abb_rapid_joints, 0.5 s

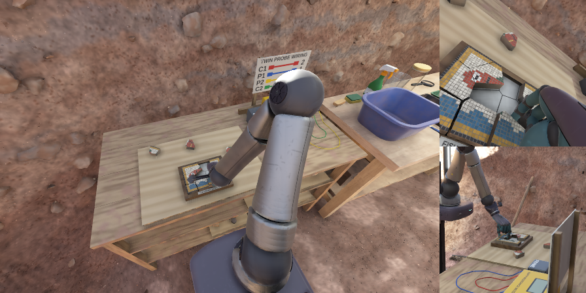R joints 32 40 36 136 39 -36 -42, 435 8 59, 0 0 -100, 99 -15 0, 28, tips 15 17 124, 15 75 125, 7 45 62, -10 42 56, -22 41 51. Torso joints 740. Base. Camera 16 127 783, 62 -23 -75, -34 -94 0
MoveAbsJ [31.7,39.7,36.5,135.7,38.9,-36.0,-41.9], vmax, fine, tool0;
g_MoveTo 27.8;
Set_thumb [14.7,17.1,124.1];
Set_index [14.7,74.6,125.3];
Set_middle [6.5,45.2,62.2];
Set_ring [-10.0,42.1,56.1];
Set_little [-21.8,41.3,51.1];
Set_torso [740.0];
Set_base [0.0,0.0,0.0];

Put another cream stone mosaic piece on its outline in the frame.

MoveAbsJ [31.5,41.7,36.2,135.6,37.4,-37.7,-41.0], vmax, fine, tool0;
g_MoveTo 12.8;
Set_thumb [15.3,36.3,120.7];
Set_index [17.0,55.3,121.2];
Set_middle [6.6,44.5,62.7];
Set_ring [-10.1,42.7,56.0];
Set_little [-21.4,41.3,51.0];
